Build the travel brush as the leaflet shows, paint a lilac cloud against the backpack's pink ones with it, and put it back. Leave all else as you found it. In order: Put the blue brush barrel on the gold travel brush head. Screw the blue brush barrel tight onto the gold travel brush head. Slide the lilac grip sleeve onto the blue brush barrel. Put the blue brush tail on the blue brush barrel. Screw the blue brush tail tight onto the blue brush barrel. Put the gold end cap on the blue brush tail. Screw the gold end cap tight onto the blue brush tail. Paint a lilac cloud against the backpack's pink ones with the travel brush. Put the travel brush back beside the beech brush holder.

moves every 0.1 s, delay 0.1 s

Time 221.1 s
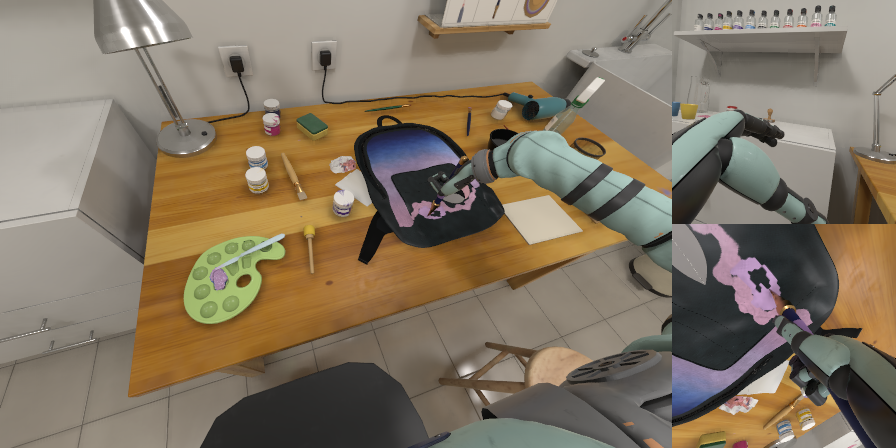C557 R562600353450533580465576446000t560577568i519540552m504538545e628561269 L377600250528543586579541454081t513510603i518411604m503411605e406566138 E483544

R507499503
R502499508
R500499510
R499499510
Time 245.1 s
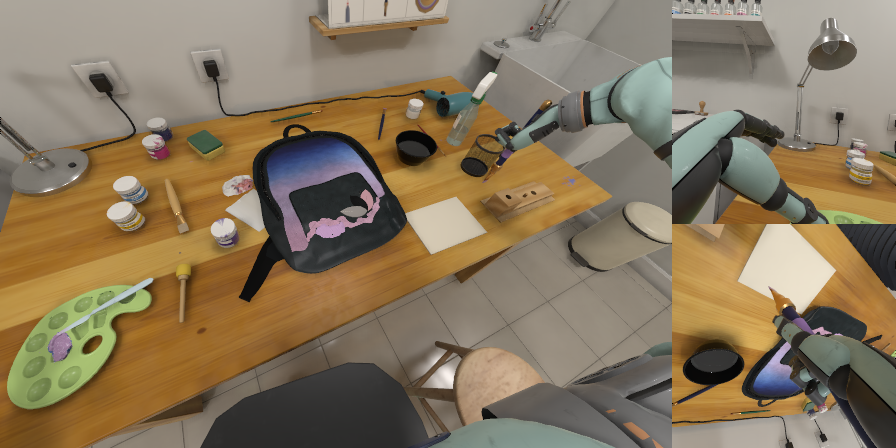C557 R590573363464532588453575453000t560576568i519540551m504538545e631549265 L377600250528543586579541454081t513510603i518411604m503411605e406566139 E483544

E446487
E412480
E388474
E380472
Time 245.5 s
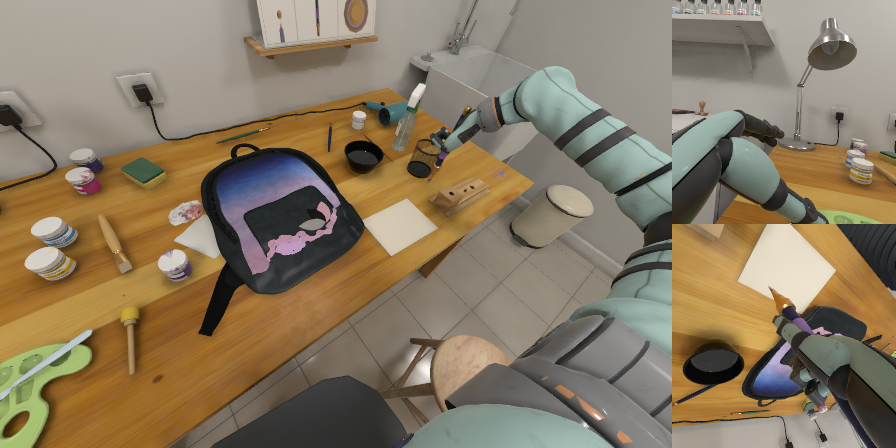C552 R553575379443532576466575443000t560576568i519540551m504538545e617551295 L375602218506543590588541474081t513510603i518411604m503411605e431568117 E468541

E389474
E416480
E451489
hold
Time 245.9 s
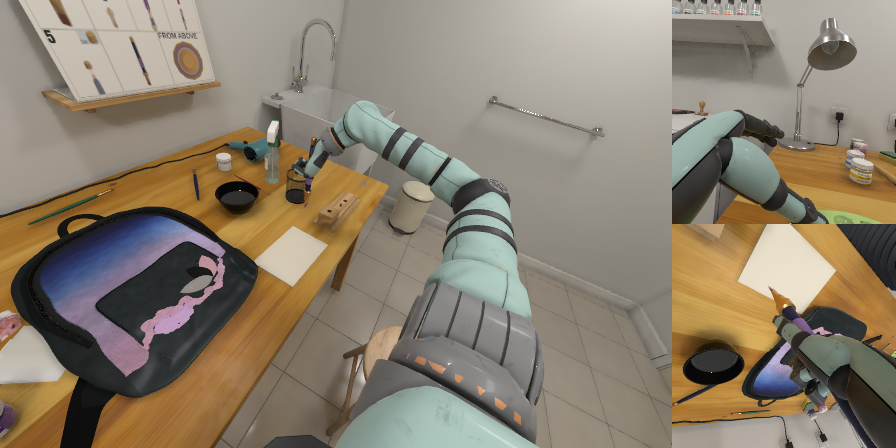C541 R481579385416532543495575434000t560576568i519540551m504538545e575555338 L391606161466543584590541516081t513510603i518411604m503411605e486572095 E442534

hold
hold
hold
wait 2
R509500509500502500500
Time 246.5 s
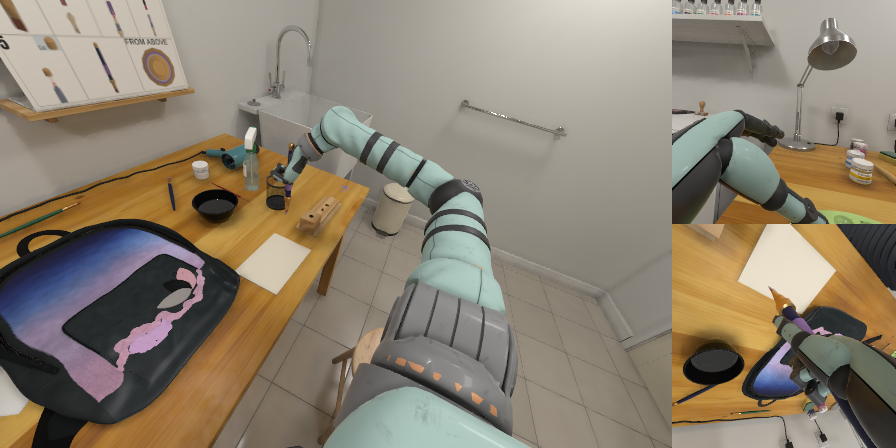C540 R473580384414532539498575434000t560576568i519540551m504538545e569556341 L394607156462543582589541520081t513510603i518411604m503411605e492573095 E440534

R519502520500505500500
R527503529500507500500
R532505534500509500500i500501499m500501499
R531510533500509501500i500501498
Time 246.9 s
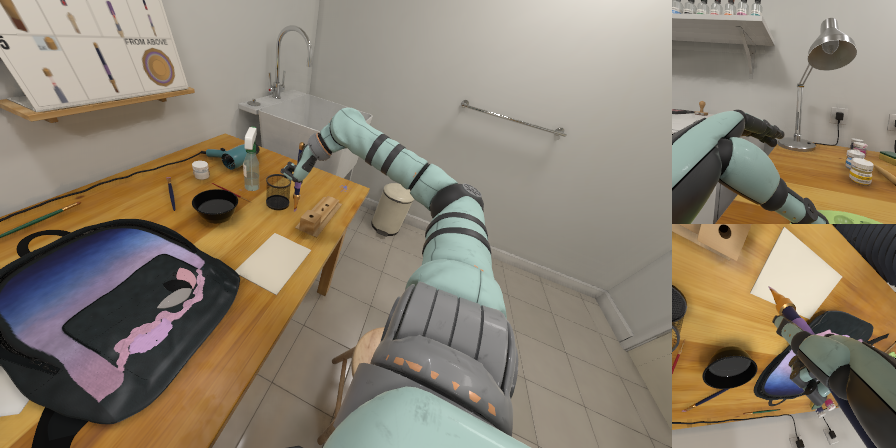C540 R481581392416532544494575434000t560576568i519540551m504538545e571558340 L394607156462543582589541520081t513510603i518411604m503411605e492573095 E440534

R526516528500507500500e500520497
R516520517501505500500e498519499
R506520507i500501496m500503498
R502512501
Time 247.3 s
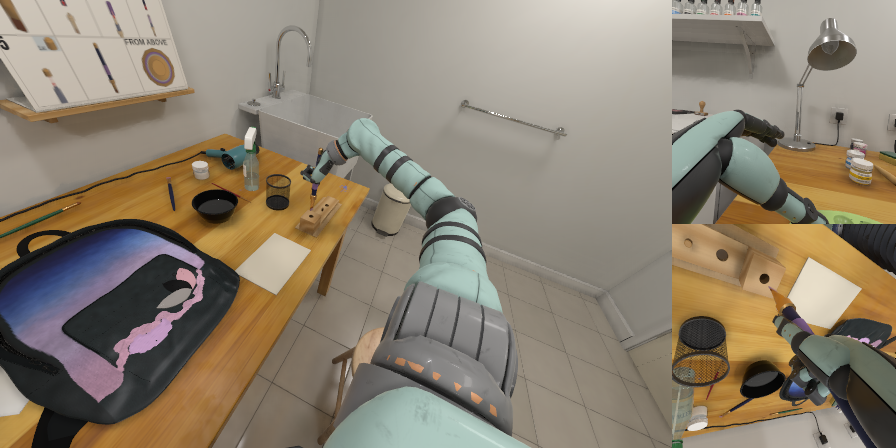C540 R491589405421531552486574435000t560576568i519540551m504538545e571565339 L394607156462543582589541520081t513510603i518411604m503411605e492573094 E440534

Ri500501497m500502499
Rm500502499
hold
hold
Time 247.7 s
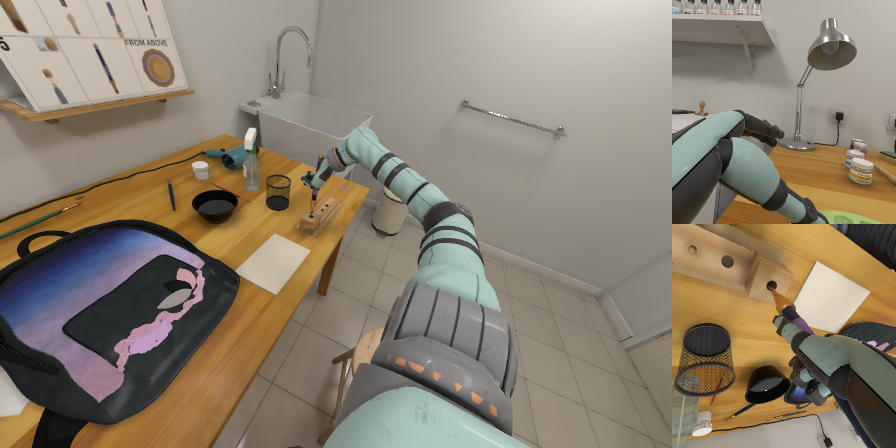C540 R491592405421531553486575435000t560576568i519540551m504538545e571567339 L394607156462543582589541520081t513510603i518411604m503411605e492573095 E440534

R501499499499500500500
R501500499
R501500499499500500500
hold
hold
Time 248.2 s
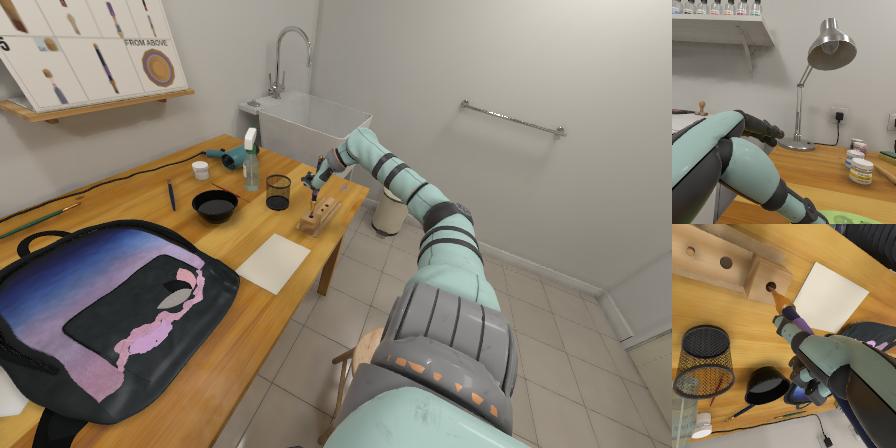C540 R492593405421532553486574434000t560576568i519540551m504538545e571567339 L394607156462543582589541520081t513510603i518411604m503411605e492573095 E440534

hold
R500500499
R500504499
R501506499
R501507499
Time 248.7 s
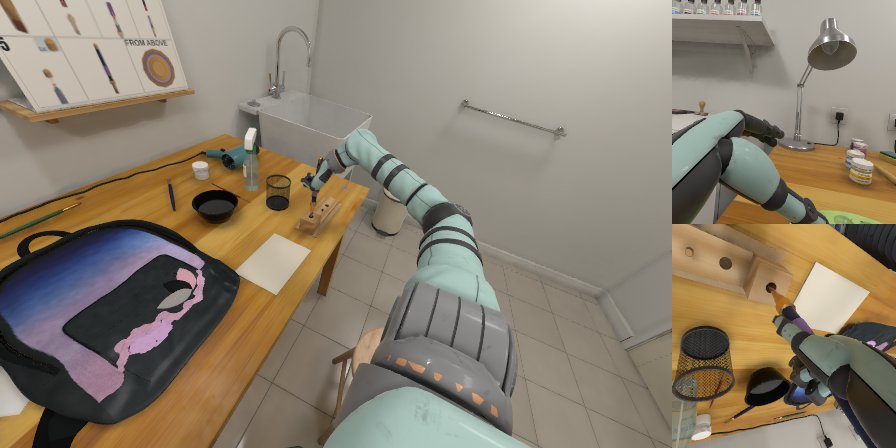C540 R492594405421532553486574434000t560576568i519540551m504538545e570568339 L394607156462543582589541520081t513510603i518411604m503411605e492573095 E440534

R500511499
R500514499
R501514499
R501513499
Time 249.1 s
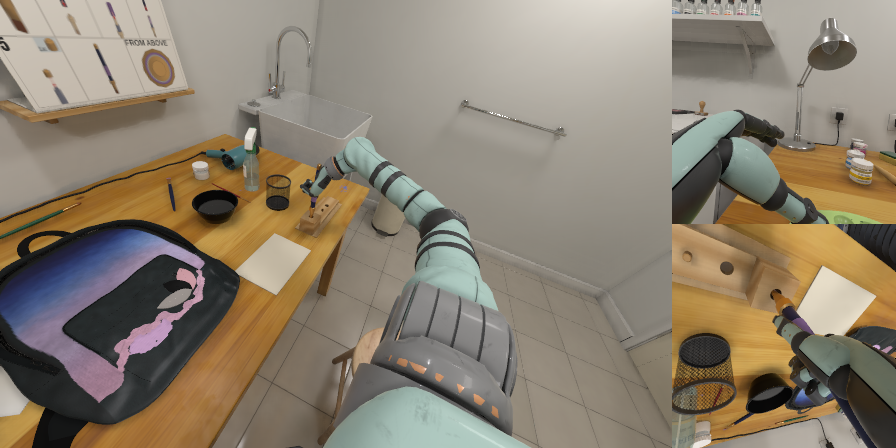C540 R491600405421532553486574434000t560576568i519540551m504538545e570572338 L394607156462543582589541520081t513510603i518411604m503411605e492573095 E440534

R501510499
R501506499
hold
hold
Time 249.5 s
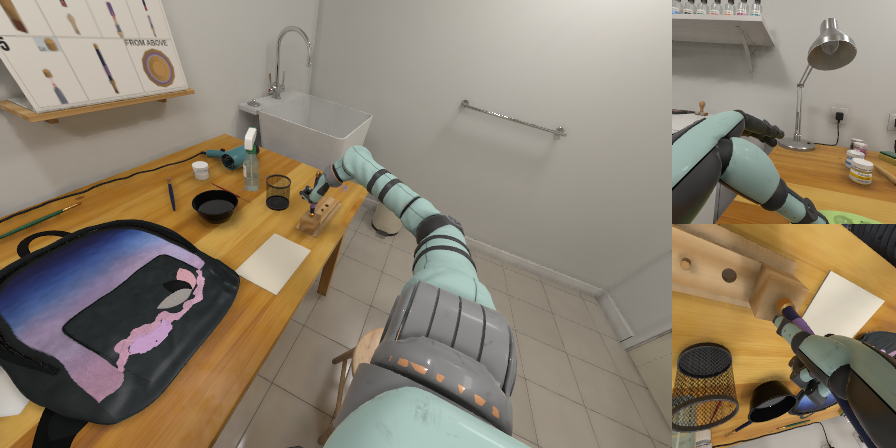C540 R492605405421532553486574434000t560576568i519540551m504538545e570575338 L394607156462543582589541520081t513510603i518411604m503411605e492573095 E440534

hold
Rt506490507i500497503m500497505
Rt510485507m501498506
Rt512481506i501500506m500498506
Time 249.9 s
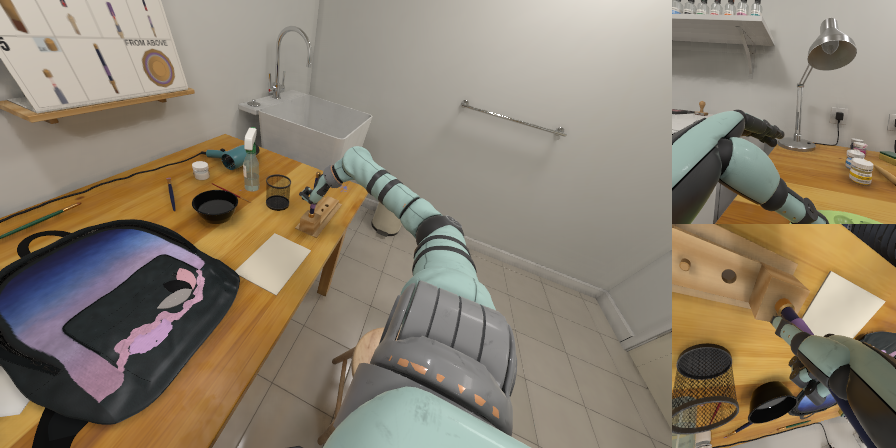C540 R492605405421532553486574434000t563572571i519539552m504537547e570575338 L394607156462543582589541520081t513510603i518411604m503411605e492573095 E440534

Rt508487504i501501507m500499508
Rt504490503i501501507m500500508
R500499499i499502507m500500508
Ri499503508m500501509
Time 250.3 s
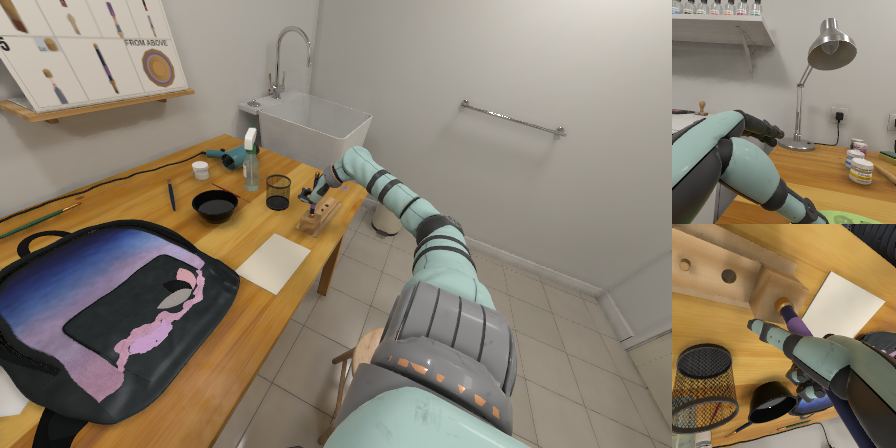C540 R492605405421532553486574434000t573556576i520539559m504535555e570575338 L394607156462543582589541520081t513510603i518411604m503411605e492573095 E440534

Ri499503508m500502509
Ri500504508m500503509
Ri500504507m500504509
R501498499i499503506m500504509
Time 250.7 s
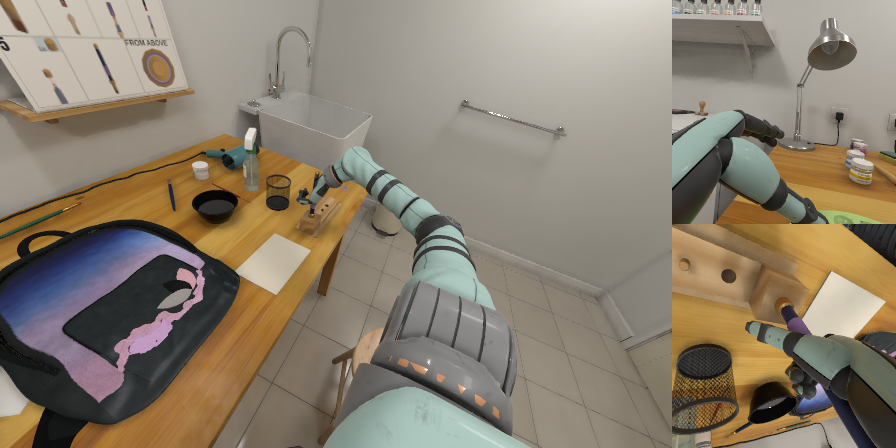C540 R491605405421532553486574434000t572554577i519542569m504537566e569575338 L394607156462543582589541520081t513510603i518411604m503411605e492573095 E440534

Ri500502505m500505509
Ri500501505m500506509
R501498499i500500504m500507509
R503496496i500500504m500508508
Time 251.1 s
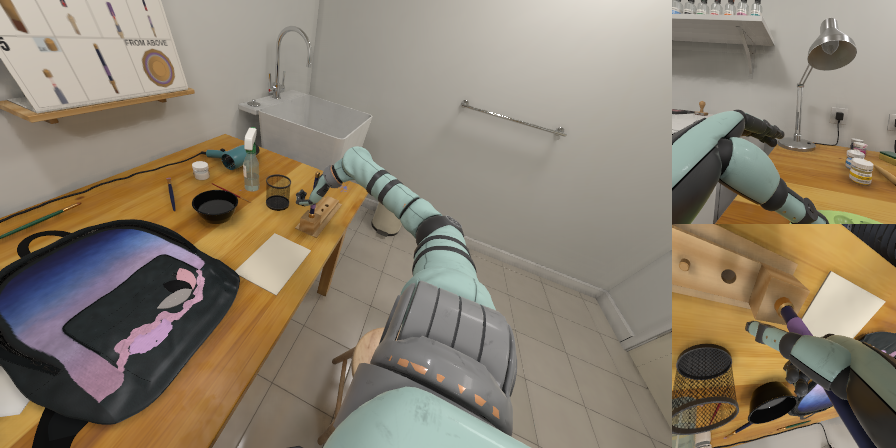C540 R492605405421532553486574434000t573554577i518545577m504543578e570575338 L394607156462543582589541520081t513510603i518411604m503411605e492573095 E440534

R505491493i500500504m500509508
R504478494i500501504m500507507
R502465497i500501504m499505506
R500456499i499501504m499504505e502474505
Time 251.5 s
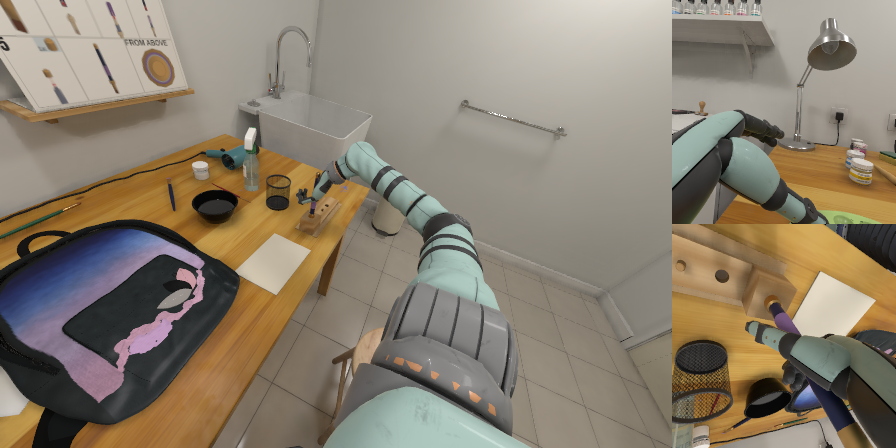C540 R493599403421532553486574434000t573553577i518545582m504553588e572572337 L394607156462543582589541520081t513510603i518411604m503411605e492573095 E440534

R500452500i499501504m500503505e501470505
R501451498i500502504m500503504
R502452494i500502504m500503504
R506458482i500502504m500503504
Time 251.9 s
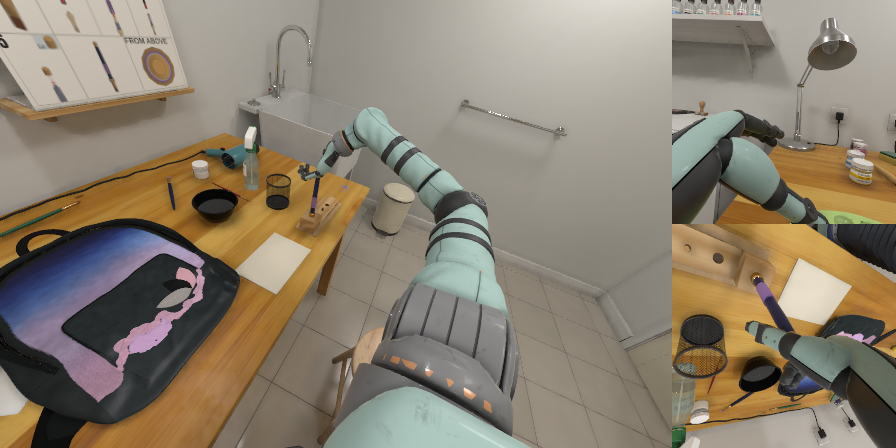C540 R494578403421532553486574434000t573553577i518547587m504557594e574560338 L395606156462543582589541520081t513510603i518411604m503411605e492573094 E440534

R510466470i500502504m500503504
R513474463i500502504m500503504
R514480463i500502504m500503504
R511485470i500503504m500503504
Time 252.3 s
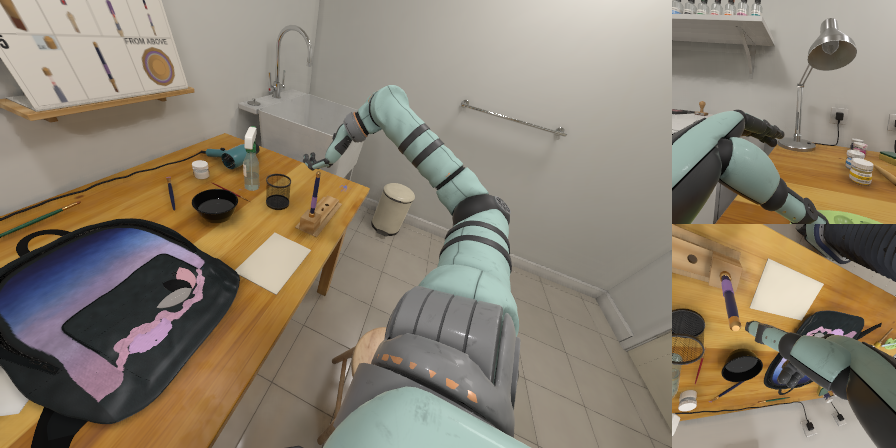C540 R497565392422532553486574434000t573553577i518550592m504560599e580557335 L395607156462543582589541520081t513510603i518411604m503411605e492573095 E440534

R507489478i500503504m500504503
R504494488i500503503m500504503
Ri500503503m500504503
R501499500500500500500i500504503
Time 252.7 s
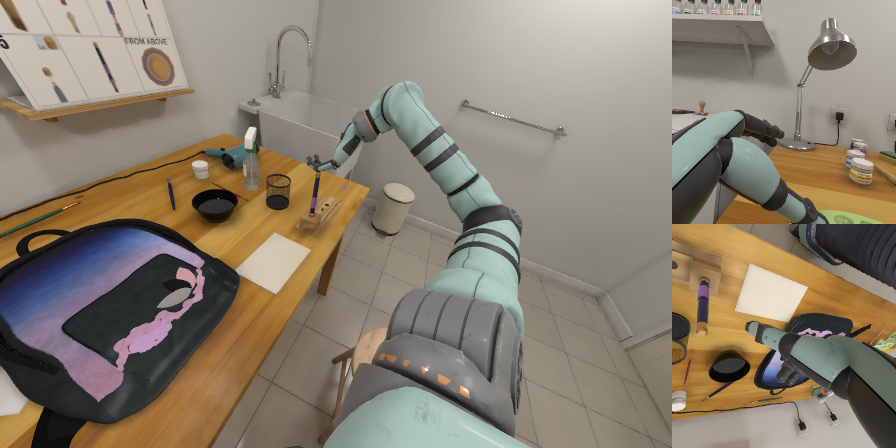C540 R501561382421532553486574434000t573553577i518553597m504565604e585559331 L394607156462543582589541520081t513510603i518411604m503411605e492573095 E440534

Ri500504503
Ri500504503
Ri500503503
Ri500504503
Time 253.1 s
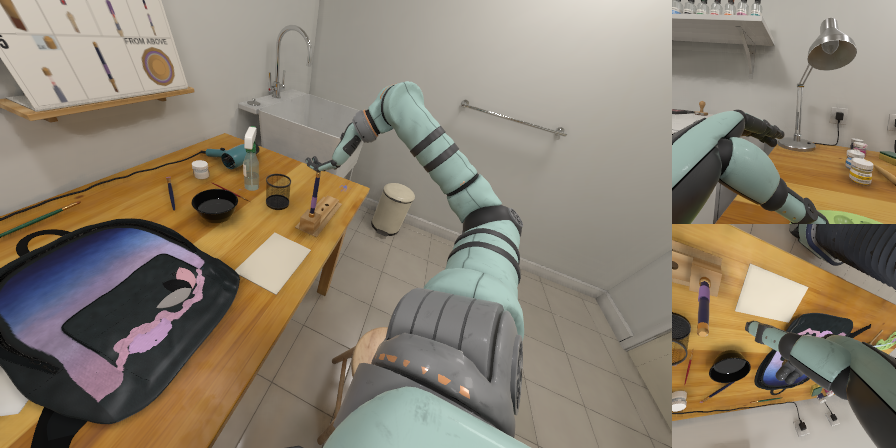C540 R501561382422532553486574434000t573553577i518558601m504567605e585559331 L394607156462543582589541520081t513510603i518411604m503411605e492573095 E440534

R500498499i500504502
Ri500505502
Ri500505502
Ri500504502
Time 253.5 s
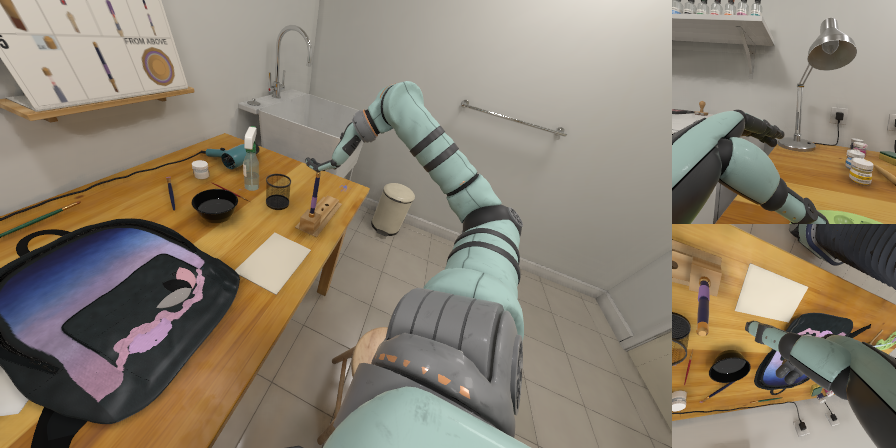C540 R501561382422532553486574434000t573553577i518563603m504567605e585559331 L394607156462543582589541520081t513510603i518411604m503411605e492573095 E440534

Ri500503501
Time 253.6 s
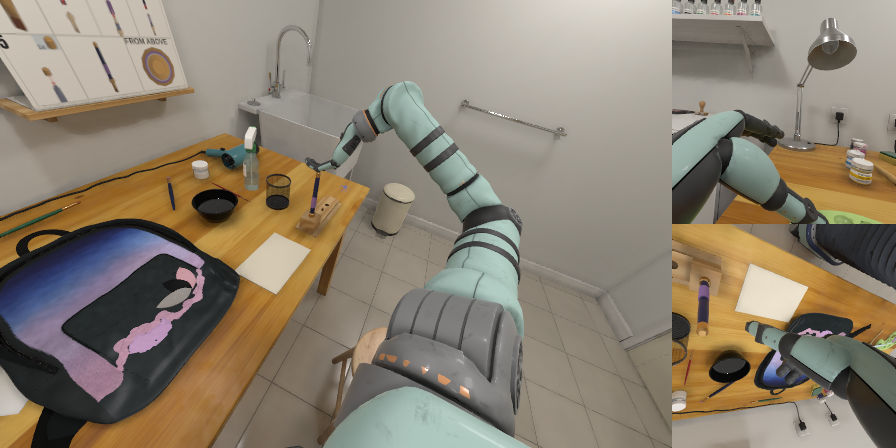C540 R501561382422532553486574434000t573553577i518564604m504567605e585559331 L394607156462543582589541520081t513510603i518411604m503411605e492573095 E440534

done
